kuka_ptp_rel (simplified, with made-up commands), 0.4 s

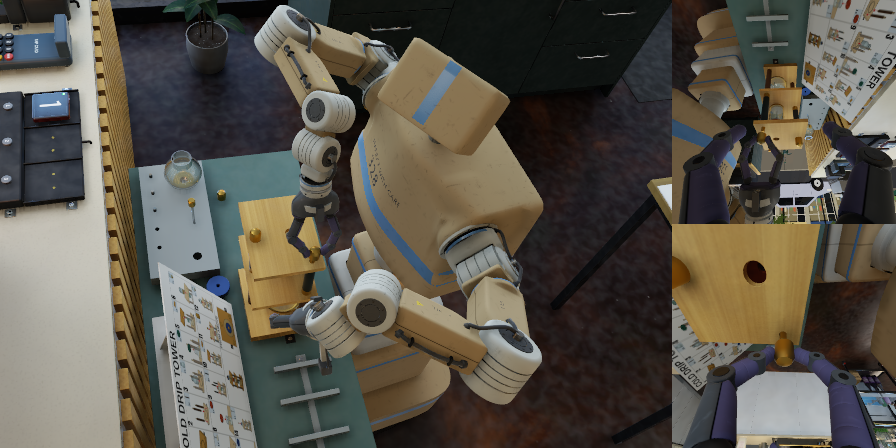R joints 127 -3 -88 99 -63 26 31, 288 80 330, 3 34 -94, -99 11 0, 17, tips 0 -17 145, 0 17 146. L joints 144 45 -118 98 -68 57 -32, 368 234 397, -5 -50 -86, 99 -10 0, 90, tips 0 54 146, 0 -53 147. Torso joints 463. Base. Camera 614 665 1436, -29 -47 -83, -93 35 13

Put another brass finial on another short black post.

R: PTP_REL {A1 -0.45, A2 -0.01, A3 -0.34, A4 0.10, A5 0.17, A6 -0.48, A7 -0.16}
R: GRIP(2.3)
L: GRIP(90.5)
